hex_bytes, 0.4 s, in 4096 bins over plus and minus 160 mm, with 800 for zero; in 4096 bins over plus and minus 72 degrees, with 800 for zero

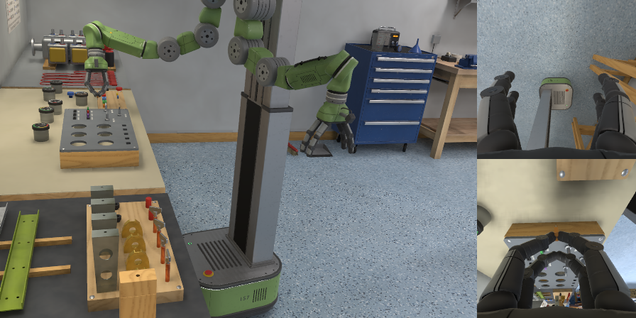R -542 525 1903, 11 94 -32, 96 -1 30, 0, tips 18 -7 145, 18 8 146, -18 4 145, -18 -5 144. L 315 478 1332, 0 100 0, -92 0 -39, 126, tips 18 74 147, 18 -74 147, -18 -74 147, -18 74 147. Base. Camera 647, 3 37 93, 100 -9 0

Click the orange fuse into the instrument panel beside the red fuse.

43654E962800800800FFF800800800800800800800800800800800800800800800800800800000800800800800800800800800800800800800800800800
